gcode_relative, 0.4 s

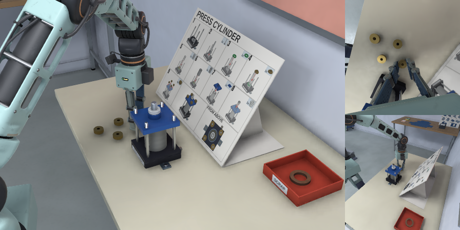R 363 422 831, 0 -1 -100, 57 82 0, 27. Base. Camera 256 -566 1474, 17 83 -54, 98 -21 -1

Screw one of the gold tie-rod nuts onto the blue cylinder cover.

G91 G1 X0.1 Y-10.5 Z69.6 A0.5 B0.0 C11.7 S0.5
